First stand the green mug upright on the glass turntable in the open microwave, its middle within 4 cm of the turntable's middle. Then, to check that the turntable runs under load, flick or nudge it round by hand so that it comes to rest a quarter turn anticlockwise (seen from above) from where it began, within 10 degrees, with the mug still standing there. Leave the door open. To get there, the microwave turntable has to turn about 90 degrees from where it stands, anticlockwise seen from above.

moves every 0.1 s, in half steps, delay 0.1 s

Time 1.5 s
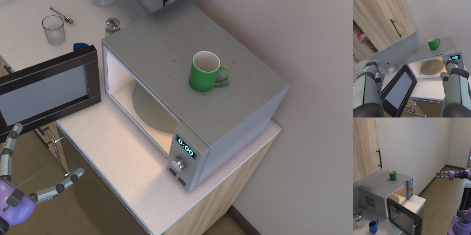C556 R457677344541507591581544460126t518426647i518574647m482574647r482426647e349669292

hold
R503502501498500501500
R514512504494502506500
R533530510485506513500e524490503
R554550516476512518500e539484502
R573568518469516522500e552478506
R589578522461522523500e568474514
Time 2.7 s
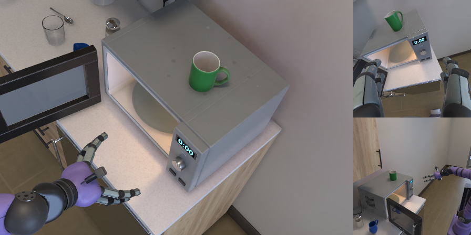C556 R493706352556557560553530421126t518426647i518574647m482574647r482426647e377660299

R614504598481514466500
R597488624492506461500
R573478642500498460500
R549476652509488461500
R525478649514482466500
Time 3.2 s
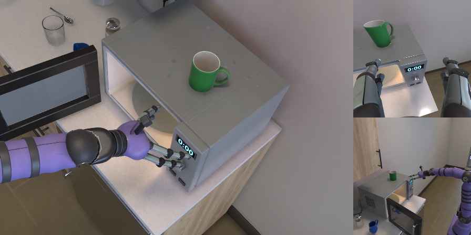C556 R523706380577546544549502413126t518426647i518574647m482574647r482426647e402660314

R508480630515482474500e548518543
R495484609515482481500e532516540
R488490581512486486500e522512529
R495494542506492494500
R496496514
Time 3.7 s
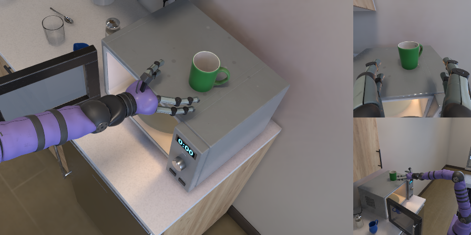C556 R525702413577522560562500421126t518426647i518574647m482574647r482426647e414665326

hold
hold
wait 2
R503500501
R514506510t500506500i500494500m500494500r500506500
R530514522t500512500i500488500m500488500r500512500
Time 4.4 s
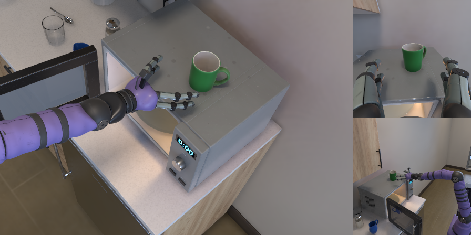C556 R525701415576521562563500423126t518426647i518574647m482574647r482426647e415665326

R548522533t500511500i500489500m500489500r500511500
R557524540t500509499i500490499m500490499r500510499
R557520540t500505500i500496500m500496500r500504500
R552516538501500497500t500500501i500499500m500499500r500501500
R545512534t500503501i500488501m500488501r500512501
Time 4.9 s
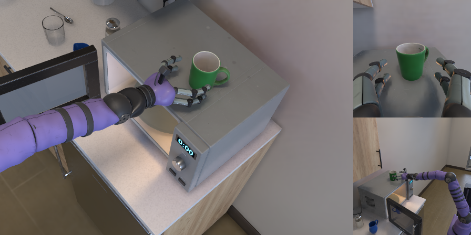C556 R537706424576522562563500422103t518441646i518559647m482559647r482441647e427672334

R540510531t500498500i500499500m500499500r500501500
R533506529t500501499i500498500m500498500r500502500
R527504525t500501499i500505499m500505499r500495499
R517502513
Rt500501500
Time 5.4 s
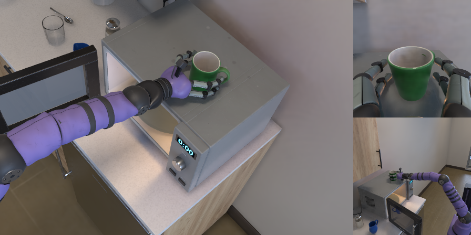C556 R548709432576521562563500422099t518441647i518556647m482556647r482444647e436681342

R499498498
hold
Rt500504500i500497500m500497500r500503500
R500498500t500510500i500491500m500491500r500509500
Rt500512500i500488500m500488500r500512500
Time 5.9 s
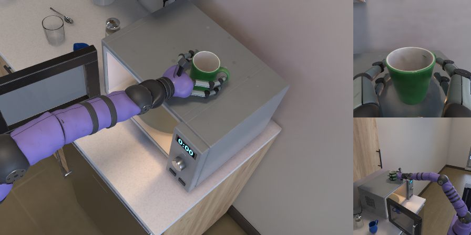C556 R548709433576521562563500422097t518444647i518557646m482557646r482443646e437681343

Rt500509500i500488500m500488500r500512500
Rt500505500i500488500m500488500r500512500
Rt500503500i500495500m500495500r500505500
Rt500504500i500500501m500495500r500499500
Rt500499500i500492500m500492500r500509500
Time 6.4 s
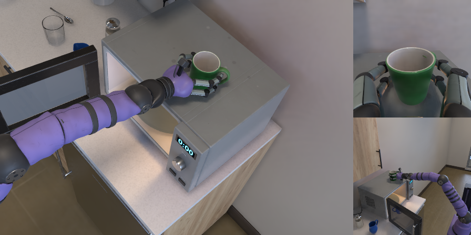C556 R548709433576521562563500422074t518454647i518545646m482543646r482454646e437681343

Rt500510500i500475497m500476497r500525497
Rt500521497i500461490m500463491r500540491
Rt500525496i500460489m500461489r500543489
hold
R499496498i500462490
R494480496
R484462488
R457460476
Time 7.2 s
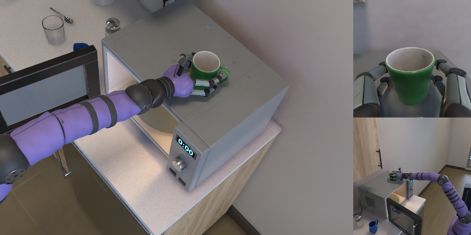C556 R548708433576521562563500422069t518456646i518541647m482540647r482456646e436681342

R432474465500498500500
R415486458
R409494454
R407500454
R407500454501498502500
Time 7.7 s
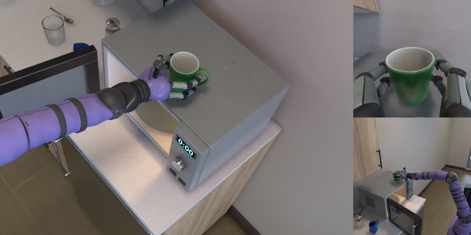C556 R530702423575520562564500423069t518456646i518541647m482540647r482456646e420669332

R407500452
R407504454498498501500
R411524466
R419546476
R440570496500498500500
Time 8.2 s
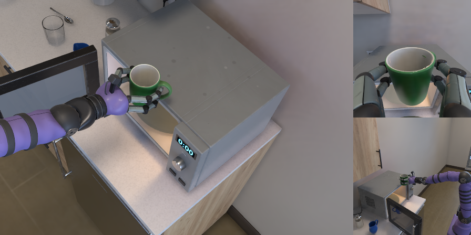C556 R502706411574521564565500424069t518456646i518541647m482540647r482456646e399660317

R460586513
R474598523
R479598526
R481598527500498500500
R486598528
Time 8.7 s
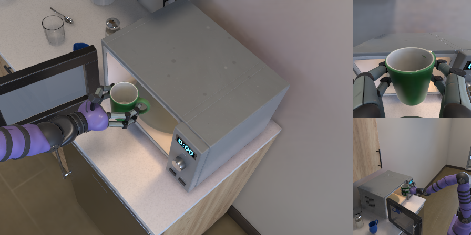C556 R492730415574520564566500425069t518456646i518541647m482540647r482456646e406664329

R493596530
R501594529
R512580524
R514560518498498501500
R509532510
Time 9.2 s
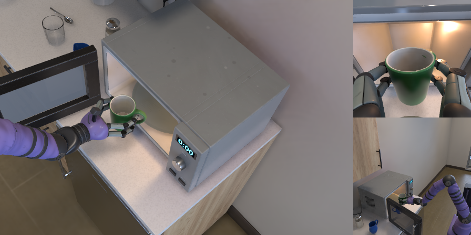C556 R492753422573520565566500425069t518456646i518541647m482540647r482456646e416672344

hold
hold
hold
R514502512
R531504526
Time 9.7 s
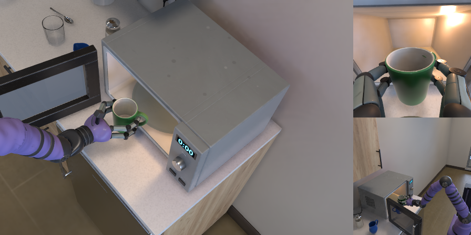C556 R493758423573521565567500426069t518456646i518541647m482540647r482456646e420675348

R546508540
R556510551
R565510559
R570510561
R571508563
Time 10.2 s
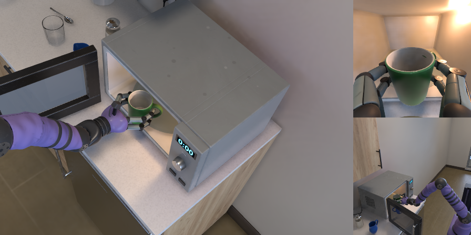C556 R507761435573521565567500426069t518456646i518541647m482540647r482456646e426682355

R571506565
R571504563
R570504559
R561504554
R548504545502500499500
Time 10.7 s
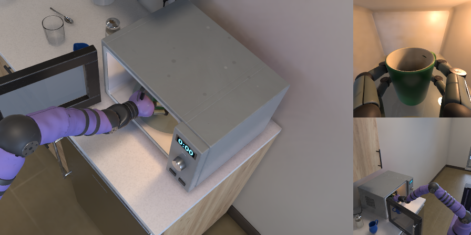C556 R526763453573521565567499425069t518456646i518541647m482540647r482456646e436697364

R531508530
R518516515
R508522506
R501520504
R498512501
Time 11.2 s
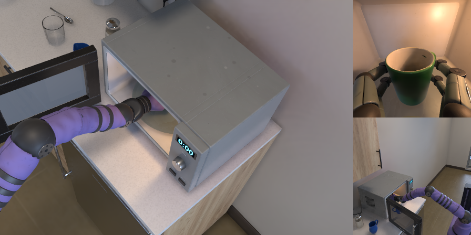C556 R535767460573521565567500425069t518456646i518541647m482540647r482456646e441708369

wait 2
R500502500
R500504500t500518498i500471494m500470493r500532494
Rt500506500i500490499m500490499r500511500
Rt500499500i500501500m500501500r500499500
Rt500499500i500501500m500501500r500499500
Rt500498500i500501500m500501500r500498500
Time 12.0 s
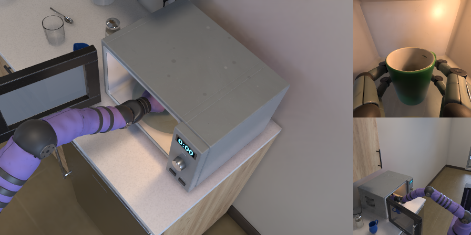C556 R535768460573520565567500425072t519455647i518543646m482542647r482455646e442709369

Rt500498500i500501500m500501500r500498500
Rt500494500i500507500m500507500r500495500
Rt500490500i500512500m500515500r500490500
Rt500492500m500512500r500492500
hold
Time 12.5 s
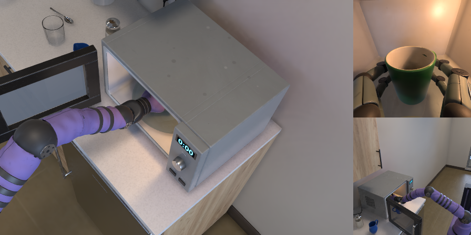C556 R535769460573521565567500425085t519448647i518549647m482549647r482449647e442709369

hold
hold
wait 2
R497498497
R485498486
R468496473
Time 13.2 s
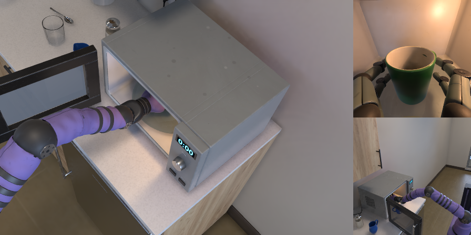C556 R534769460573521565567500425095t519444647i518555647m482556647r482444646e442708369

R446492456499500503500
R427494450496500506500
R414496456490500509500
R410500468486500515500
R423502477486500515500
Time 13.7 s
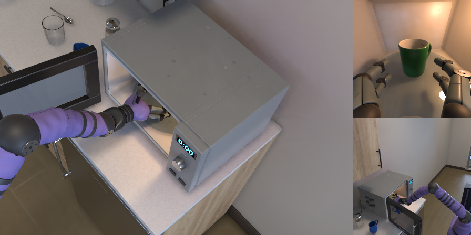C556 R518768449572526565567500426095t519444647i518555647m482556647r482444646e433694364

R440502484490500514500
R466502492492502509500
R489500497497502503500
hold
hold
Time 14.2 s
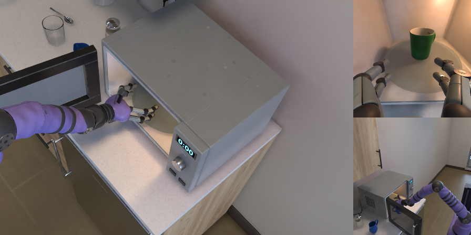C556 R505769445569537562566500425096t519444647i518555647m482556647r482444646e424686361

Rt500501500
Rt500515505i500496503m500494503r500504503
Rt500540507i500480508m500481507r500520508
Rt500563501i500467509m500463509r500533509
Rt500576485i500462507m500460506r500538507
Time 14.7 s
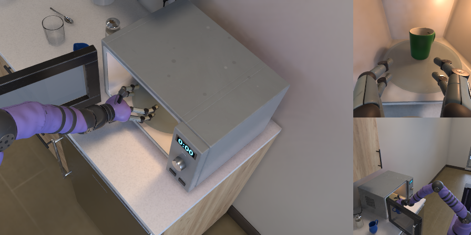C556 R505769445569537562566500425078t519458651i518552649m482551650r482448649e425686361

Rt500561477m500472503
Ri500484500m500486500r500516500
Rt500515490i500487499m500492499r500509499
Rt498509493i500478496m500492496r500508496
Rt492498498i500474484m500490485r500510485
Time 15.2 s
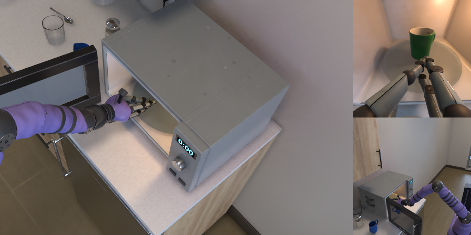C556 R505769445569537562566500425000t519523644i518532658m482514656r482486656e425686361

Rt486486501i500477465m500495467r500506466
Rt485479501i500482455m500501458r500500458
Rt489482501i500489460m500505468r500497465
Rt496491500i500501479m500505481r500495481
Rt497496500i500504494r500497496
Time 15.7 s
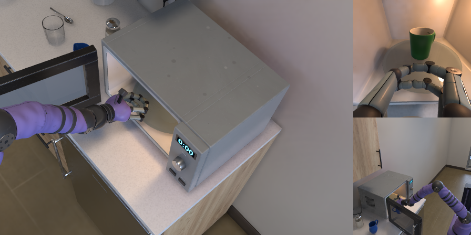C556 R505769445569537562566500425000t503503646i518509616m482508616r482492616e425686361

Ri500502498m500502496r500497498
R501500502i500500498
R502502508495500504500t500501500
R504506518490500509500t500500501
R503508528487500517500
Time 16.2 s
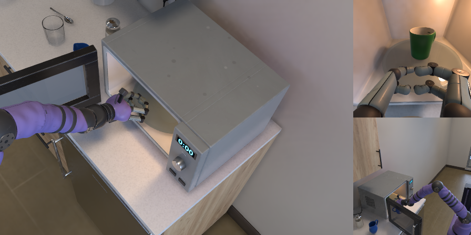C556 R505769446569539561566500425000t500499646i518512609m482511608r482489608e424686361

R503510535483500520500t501501500i500499499
R505512541480500523500t500501500
R504512545478500524500
R501510544481500521500
R499510536485500518500
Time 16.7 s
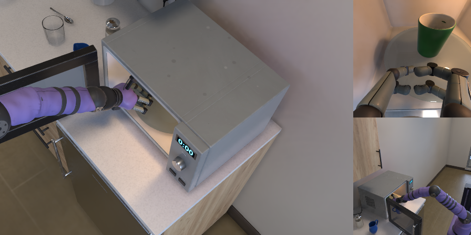C556 R506773456559561553567500425000t500500647i518511608m482511608r482489608e417693373

R502516525488500514500
R503522516492500509500
R502526506
R500524500498500501500
R500512500
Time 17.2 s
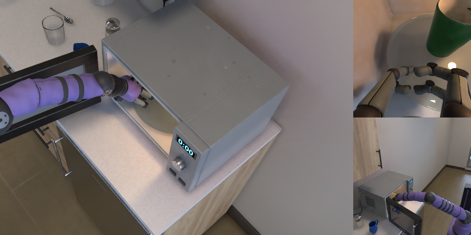C556 R506779462552572547567500425000t500501646i518511608m482511608r482489608e415704382

hold
hold
R502510493t499497501
R502510487
R502510474t499497502
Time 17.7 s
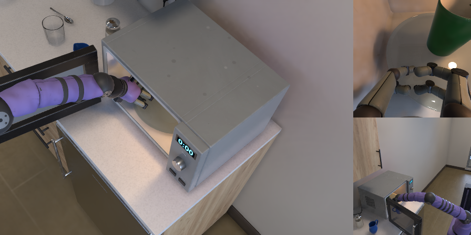C556 R506779461552572547567500426000t501501646i518511608m482511608r482489608e415704382

R503510463
R509510449t499498501
R520512437
R535512426
R546512422
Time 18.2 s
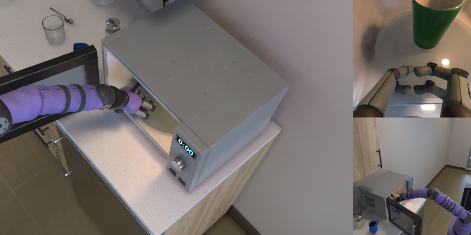C556 R508779449552571547567500426000t500500647i518511608m482511608r482489608e418696374

R561512428t499498501
R568512438
R569510454t498497501
R564510469
R551512481t497497500
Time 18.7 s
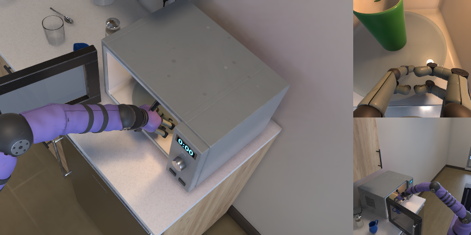C556 R525778433552571547567500425000t501499648i518511608m482511608r482489608e433692362

R540512487
R527514491t497501499
R517510493t497499499
R506496494t497501499
R496480495500500500500t498497500
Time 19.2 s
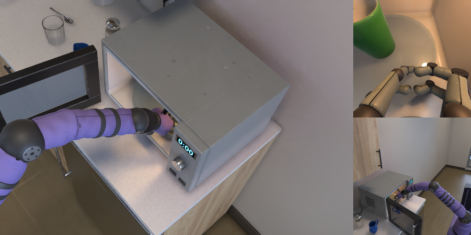C556 R533778431552572546567500425000t500501646i518511608m482511608r482489608e439696361

R477472495506500494500t499495502
R454476488513500487500t501497502
R435482481515500482500t501498501
R424482478517500480500t501499501e516452407
R418472480518500477500t500497501e505460423
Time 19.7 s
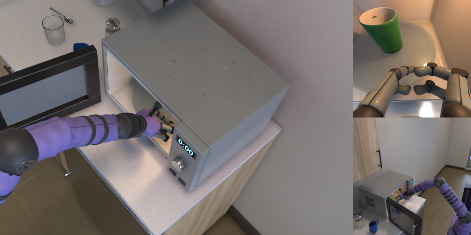C556 R522773428559562552566500425000t500500647i518511608m482511608r482489608e438686349

R415464483520498479500t501500500
R422460481517498482500t500501499
R433460480514500485500
R444466484511500488500
R458474488508500491500
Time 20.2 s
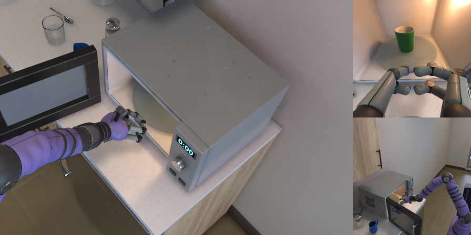C556 R502762423568541561567500426000t500500647i518511608m482511608r482489608e435676334

R479484492504500494500
hold
hold
hold
hold
R509508510496500506500
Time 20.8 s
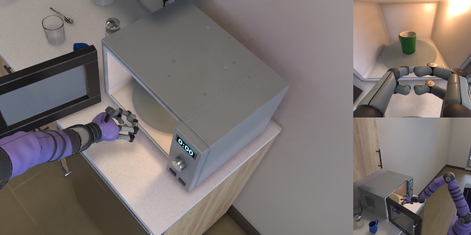C556 R497759422569537562567500426000t500500647i518511608m482511608r482489608e431674332

R521518520491500511500
R533528531487500517500
R541532537481500521500
R542532539480500521500
R538532538481500521500
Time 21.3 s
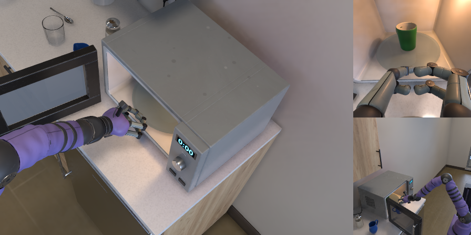C556 R504765428564551557567500425000t500500647i518511608m482511608r482489608e433677339

R534532533485500518500
R526524529488500514500
R523516524491500511500
R519510521492500509500
R517518513492502507500
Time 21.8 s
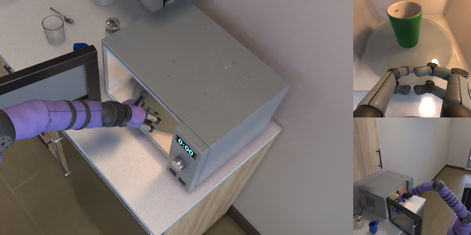C556 R512773437554568550567501426000t500500647i518511608m482511608r482489608e424686361

R511524509493502504500
R508528504
R504524499
R501512497
hold
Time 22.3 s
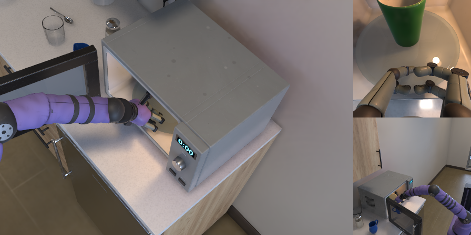C556 R515779439552572546567500425000t500502646i518511608m482511608r482489608e422693370

Rt499497501
hold
R498510501t499496502
R497510503
R494510506t498495502
R489510512t498494503
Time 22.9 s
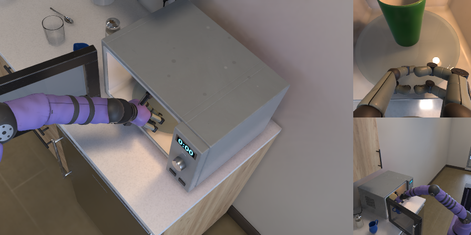C556 R515779439552572546566500425000t501503645i518511608m482511608r482489608e422693370

R486510515t498493503
R487510513
R490506509t498492503
R494490502500500500500t498491503
R495476497503500497500
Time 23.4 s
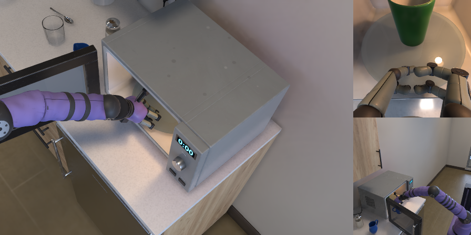C556 R512779442552572546567500425000t500502646i518511608m482511608r482489608e419693372

R494476494508500493500
R491486486508500491500t501503499
R493500483506500492500
R489496487508500491500t501503499
R485484480511500488500e573474407
